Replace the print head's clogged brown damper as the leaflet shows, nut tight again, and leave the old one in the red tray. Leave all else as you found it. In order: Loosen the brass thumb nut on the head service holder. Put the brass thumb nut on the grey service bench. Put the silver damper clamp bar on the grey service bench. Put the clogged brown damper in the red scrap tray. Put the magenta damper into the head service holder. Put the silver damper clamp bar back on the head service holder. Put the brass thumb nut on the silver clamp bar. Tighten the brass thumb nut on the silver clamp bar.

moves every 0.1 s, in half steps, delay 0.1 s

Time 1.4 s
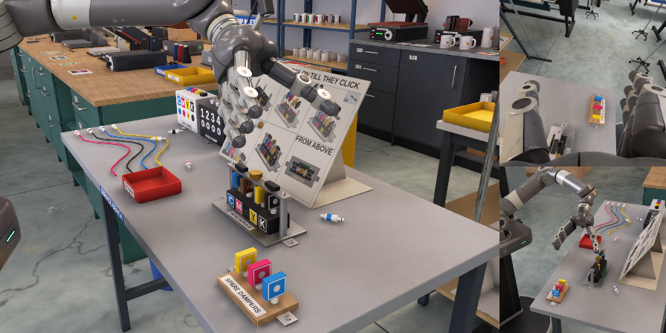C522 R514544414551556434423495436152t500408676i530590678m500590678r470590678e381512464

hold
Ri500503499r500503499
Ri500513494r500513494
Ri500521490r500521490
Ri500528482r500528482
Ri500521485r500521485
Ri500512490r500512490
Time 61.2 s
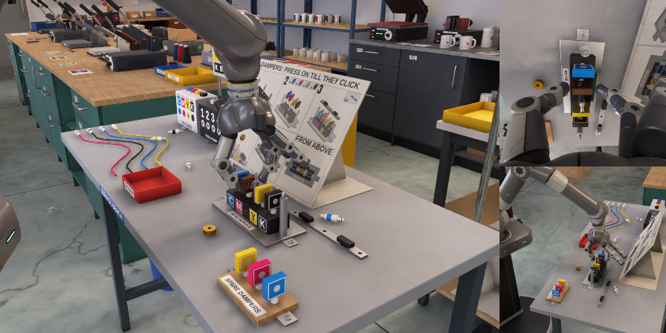C522 R499592462505600502585495553048t500463676i530624657m500534678r470624657e429474406

hold
R500500500
hold
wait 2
Rt500505500m500495500
hold
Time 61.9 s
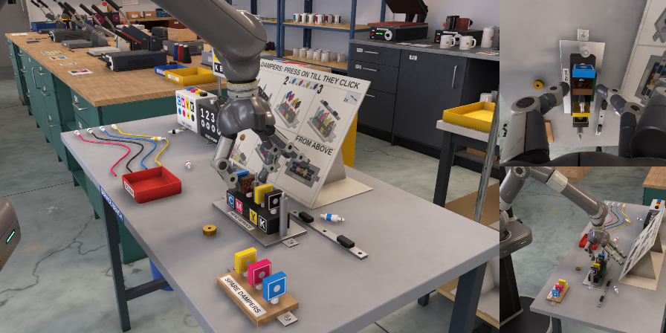C522 R498592462505600503585495553047t500464676i530624657m500534678r470624657e429474406

hold
Rt500505500m500495500
Rt500505500m500495500
hold
Rt500501500m500500501
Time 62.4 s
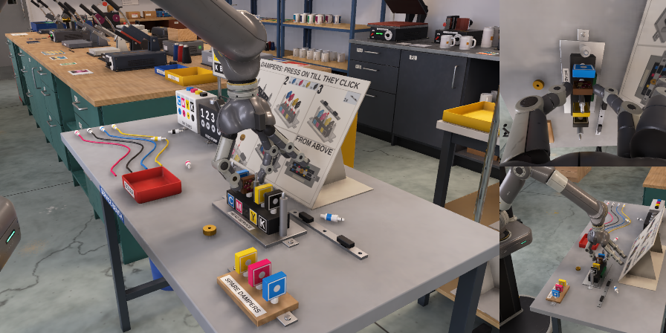C522 R498592462505600503585495553034t500470676i530624657m500527678r470624657e429474406

Rt500514495i500498501m500478492r500498501
Rt500528488i500495504m500457478r500495504
Rt500539481i500493506m500444464r500492507
R500496500t500538481i500492506r500492506
R500488500t500538481i500492506m500445465r500494504
R500482500i500492506r500495504
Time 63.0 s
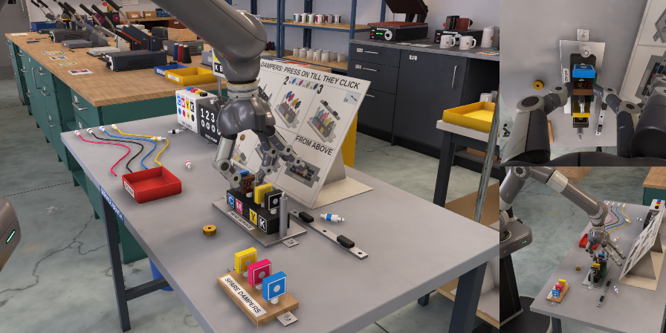C522 R498592462504600502585495552028t500473675i530616664m500525677r470613666e428474406

R500482500i500492505r500493504
R501482498i500492505r500492505
R500472500i500492505r500495503
R500454500i500492505r500494503
R500438500i500492505
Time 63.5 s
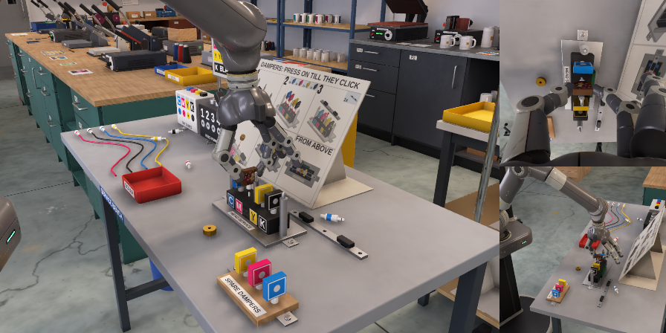C522 R498585462505600503585495553028t500473674i530605671m500525677r470605672e426472404

R500440500
R500454500i500496502r500496502
R500474500r500496502
R500488500
hold
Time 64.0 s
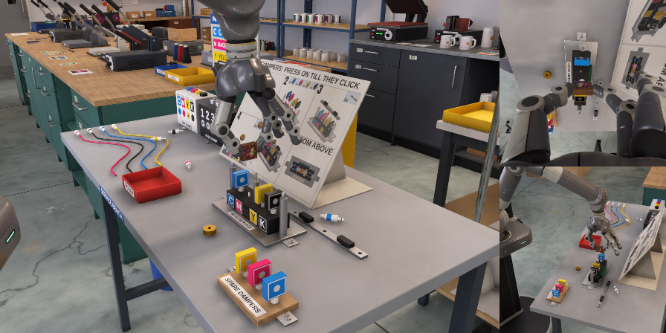C522 R499573462505600503585495552028t500473674i530597676m500525677r470598675e423470402

Rt500537482i500499500r500497501
hold
R494500504502504501500
R480498508506510501500i500498500
R463496515511516501500
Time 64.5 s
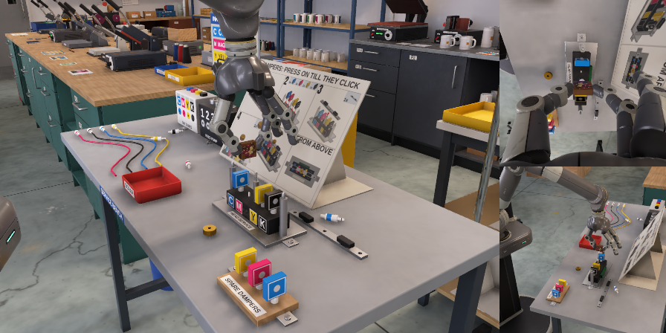C522 R497573463504600504587494549028t500473675i530596676m500525677r470594676e422469402

R447496521515522501500
R440496526517528502500
R438496527517530502500
R437496529519532503500
R435498528519530503500
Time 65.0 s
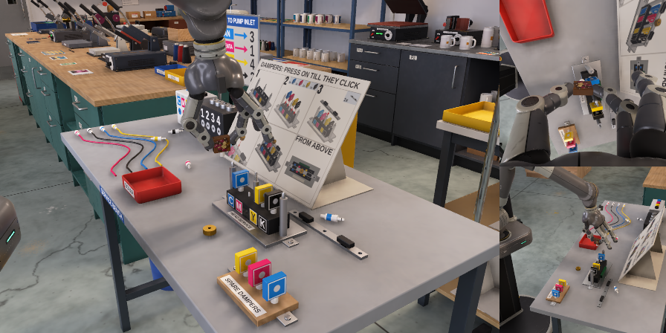C522 R481572471506598519597489524028t500473675i530594676m500525677r470594676e410463397

R438500527519530503500
R440504526519530503500
R435506528519530503500
R429508532519530503500
R422512535519530503500
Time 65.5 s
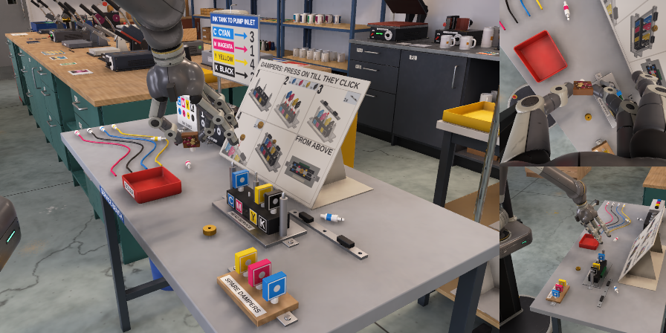C522 R463573480512594533599490493028t500473675i530594676m500525677r470594676e398459392

R417516537520530501500
R420518536520530501500
R426520533517526502500
R439520528513522502500
R456516521510516503500
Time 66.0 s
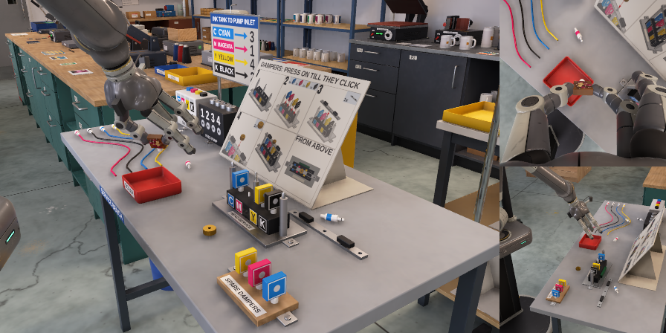C522 R443578489521588543594494466028t500473675i530594676m500525677r470594676e390458390

R471510513508510502500
hold
hold
hold
hold
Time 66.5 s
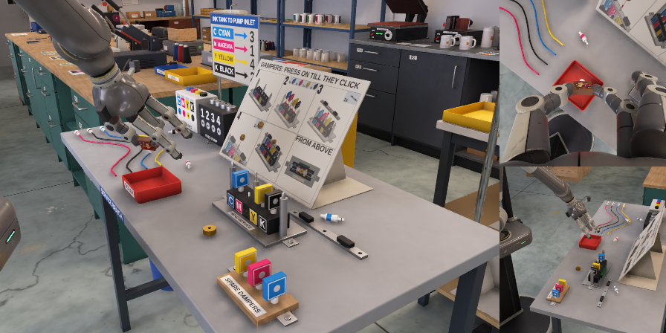C522 R439579491523586545592496461028t500473674i530594676m500525677r470594676e389458391

hold
R500516504
R501536507
R501554512
R502562514500498500500
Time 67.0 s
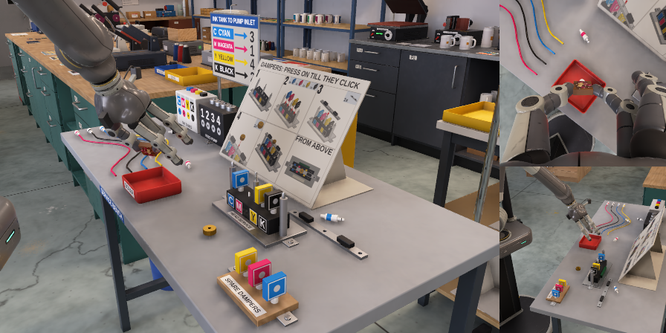C522 R439586492523587545592496461028t500473674i530594676m500525677r470594676e393459396

R501562512
R503556508
R500544504
R500530500
R499520497
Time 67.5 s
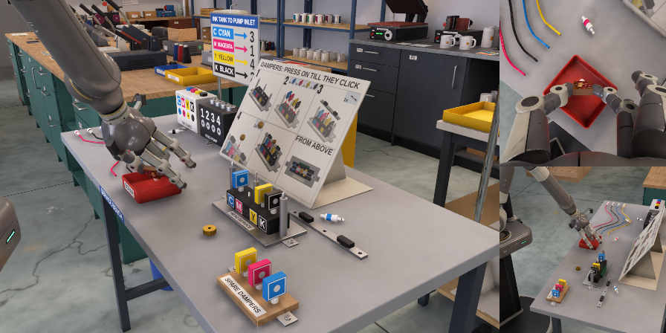C522 R440600495522587545593496463028t500473675i530594676m500525677r470594676e398463408

R501514498
R500508500
hold
hold
hold
Rt500520493m500468487
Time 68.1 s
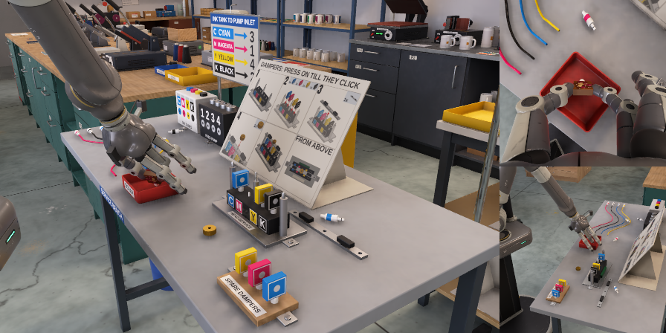C522 R440602495522587545593496462028t500473675i530594676m500525677r470594676e398464410

Rt500501500m500499500
Rt500498500m500501500
Rt500497500m500502500
R500502500t500496500m500502500
Rt500496500i500502499m500503500r500502499
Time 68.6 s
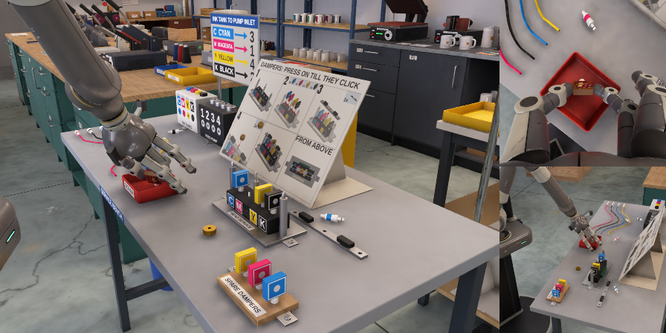C522 R440602495522587545593496462035t500470675i530594676m500528678r470594676e398464410

Ri500504498m500504500r500504498
Ri500513494r500514493
Rt500498501i500519489r500519489
Ri500517490r500519488
Ri500515490r500516489
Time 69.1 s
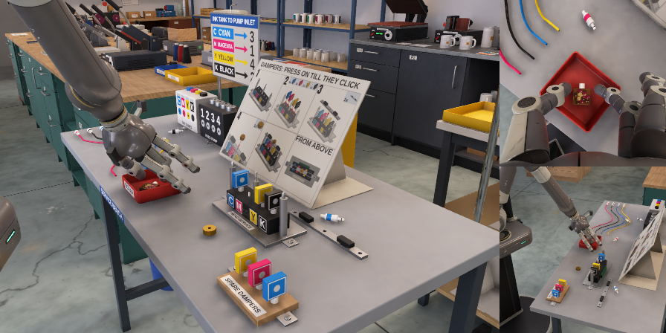C522 R440602495522587545593496462043t500466676i530611667m500532678r470612667e398464410

Rt500499500i500510493r500512491
Ri500509494
Ri500506495r500503497
hold
R500488500t500498500m500502500r500502498
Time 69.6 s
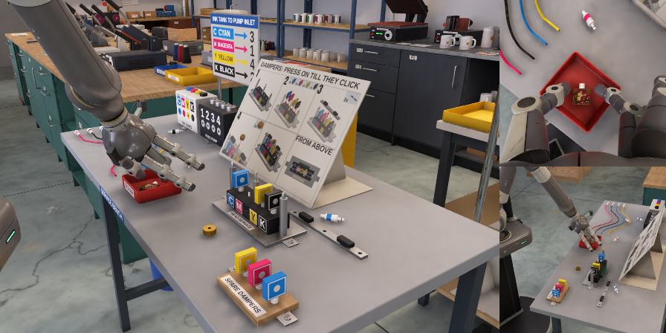C522 R440602495522587545593496462044t500465676i530623658m500532678r470622660e398464410

R500468500r500504496
R499448497m500502500
R497436496
R498422495
R498408490
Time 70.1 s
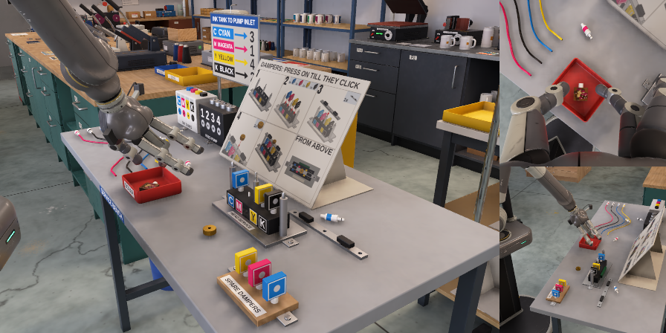C522 R440588494522586545592496462047t500464676i530624657m500534678r470622660e394459398

R507408477497502501500
R522422455493502501500
R538444436491504500500
R549468422488506501500
R555484415486508502500
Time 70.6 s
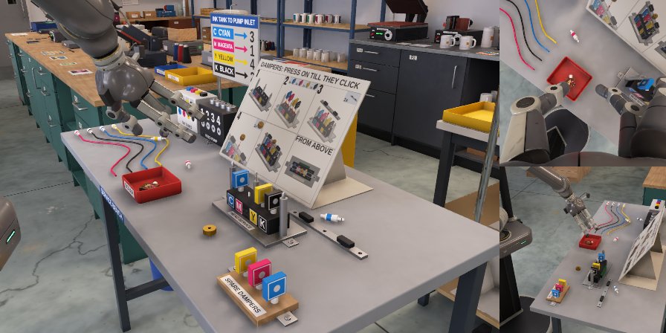C522 R447569480524589539591493460047t500464676i530624657m500534678r470622660e384456382

R559492415487508500500
R559494415487508500500
R557494415487508500500
R559494415487508500500
R559498415487508500500
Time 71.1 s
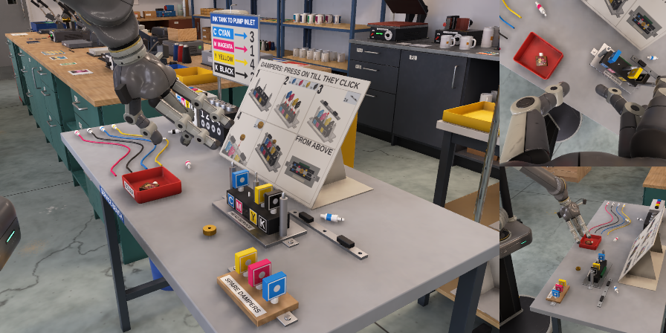C522 R462567456526593527588489454047t500464676i530624657m500534678r470622660e382456378

R556500418487502500500
R550500424486492502500
R545502435487482503500
R542502441488474501500
R539502443488468501500
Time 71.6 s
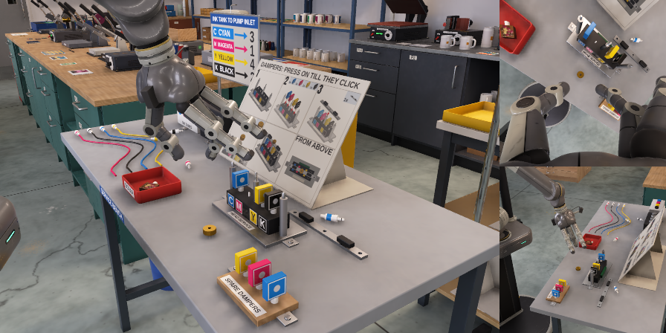C522 R476568437522596519593485466047t500464676i530624657m500534678r470622660e385456378

R537502442487466503500
R540504446487466503500
R540506446487468503500
R538506445489468504500
R538504445490466502500
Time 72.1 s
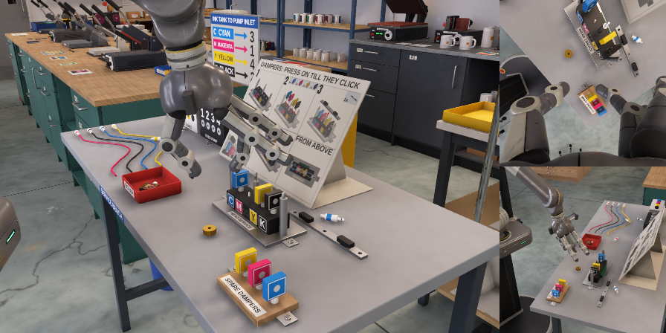C522 R486569421514598515599486499047t500464676i530624657m500534678r470622660e393457381

R538506445490466502500
R536508444487466503500
R539506443487468503500
R538506445488468501500
R536508449490466502500
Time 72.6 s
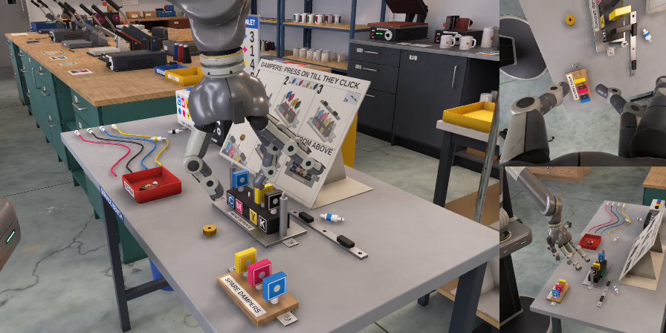C522 R496570406508599508594490532047t500464676i530624657m500534678r470622660e403459384

R532514453489466504500
R528528460490472502500
R522544469494482499500
R515548478496492500500
R507542490
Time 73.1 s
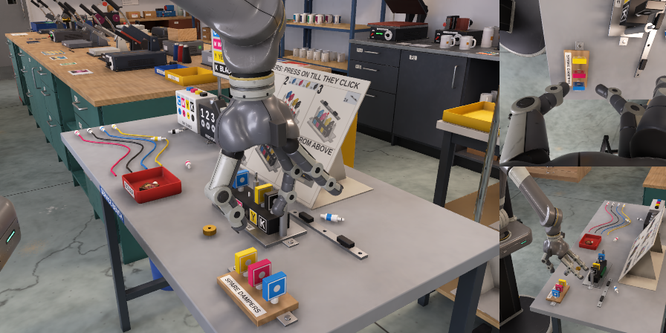C522 R503579396504600503585495553047t500464676i530624657m500534678r470622660e414463385

R501526498
R498510499
hold
R500500500
hold
hold
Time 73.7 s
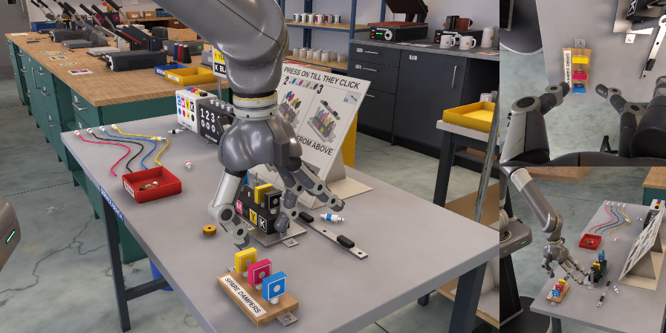C522 R503583395504600503585495552047t500464676i530624657m500534678r470622660e416463386

hold
R498518499e505502509
R496536498
R496550498
R496554498
R498546499
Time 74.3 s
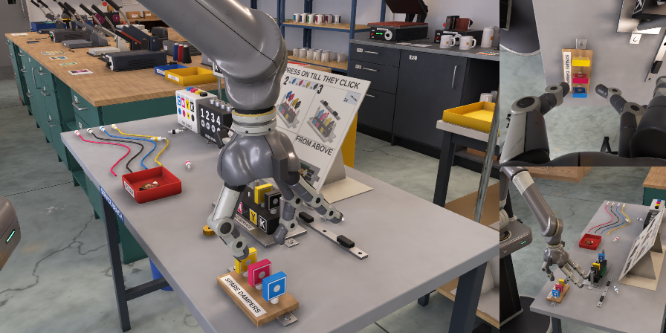C522 R502591395504600502585495552047t500464676i530624657m500534678r470622660e420465388

R498536499
R498526499
R500518500
R500510500
hold
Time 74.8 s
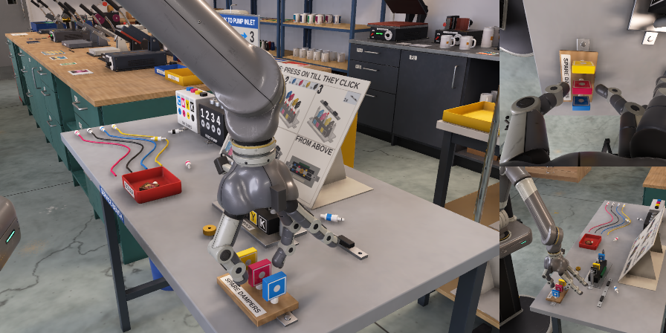C522 R502599395504600502585495552047t500464676i530624657m500534678r470622660e424467389

hold
R500498500
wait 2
Rt500504500m500496500r500503497
Rt500505500m500495500
Rm500495500
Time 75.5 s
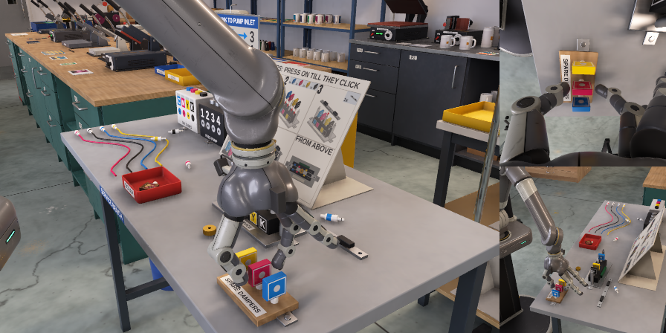C522 R502600395504600503585495552043t500466676i530624657m500532678r470621660e424467389

Rt500505500m500495500
Rt500505500m500495500
Rm500495500
Rt500501500m500499500
Rt500514496i500497502m500478492r500502498
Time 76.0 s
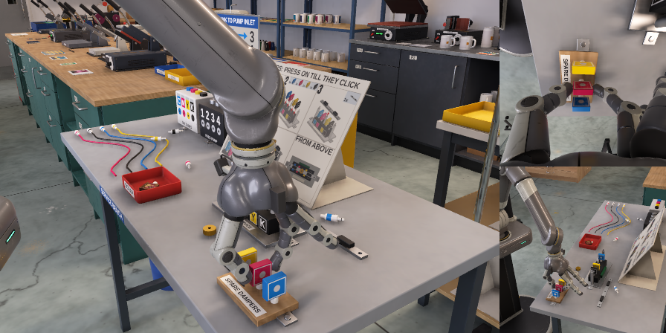C522 R502600395504600503585495552034t500470676i530624657m500527678r470621660e424467389

Rt500528488i500493506m500457478r500499501
Rt500539480i500492506m500444464r500495504
R500498500i500492506m500446466r500493506
R500490500t500539481i500492506m500445466r500492506
R500482500t500538481i500492505r500493505
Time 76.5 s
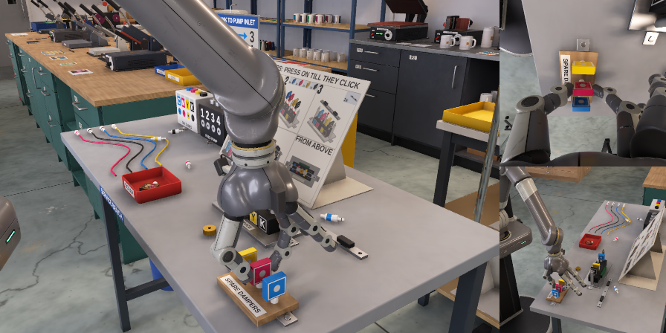C522 R502599395504600503585495552028t500473675i530614665m500525677r470614666e423467389

R500474500i500492505r500495503
R500466500i500492505
R500446500i500492505r500501499
R499424502i500492504
R498410513i500492504
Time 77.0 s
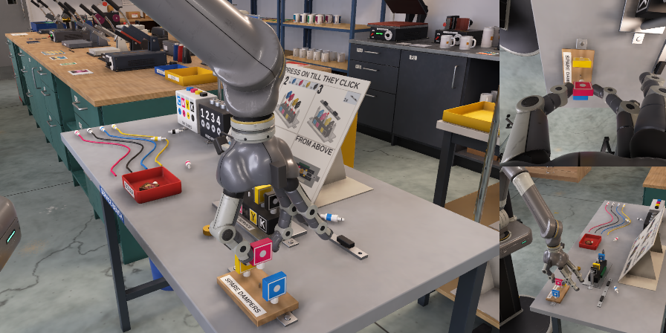C522 R502586395505600503585495552028t500473675i530602672m500525677r470603673e416463387

R498410528500500500500i500492504
R498432559
R495460587
R495484602
R495496605
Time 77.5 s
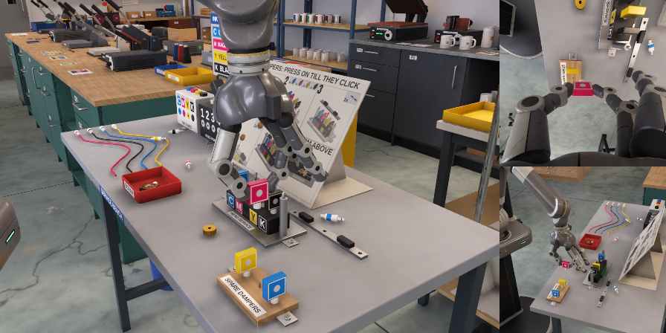C522 R501570413505600503585495552028t500473675i530595676m500525677r470603673e410461389

R494500604
R493500606
R493500606
R495500606
R494502604
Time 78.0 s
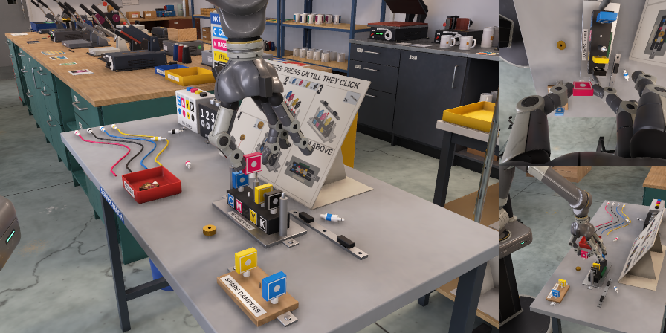C522 R500570442504600502585495552028t500473675i530594676m500525677r470603673e415465398

R495502602
R494510589e514520545
R496524567
R498542537
R501556512
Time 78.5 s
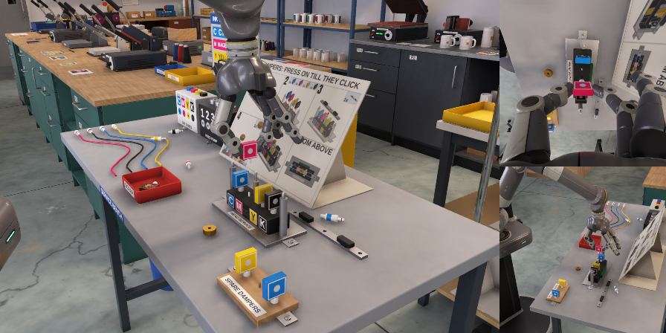C522 R499576463504600502585495552028t500473675i530594676m500525677r470603673e420471409

R500556500
R499548497
R499536497
R501524498
R500512500
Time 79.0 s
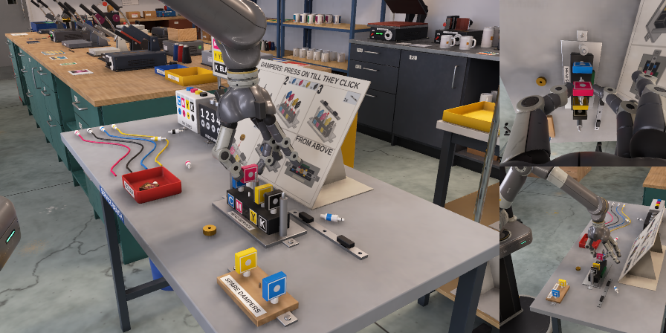C522 R499588463504600502585495552028t500473675i530594676m500525677r470603673e423473412

R500504500
hold
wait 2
R499504497
R497510496
R499514497
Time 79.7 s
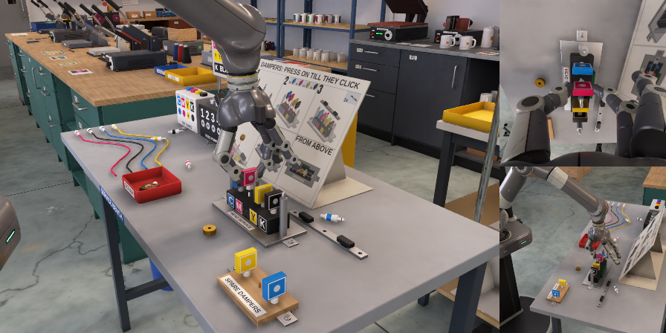C522 R498589462505600503585495552028t500473675i530594676m500525677r470603673e423473412

R500514500
hold
hold
hold
R501506498
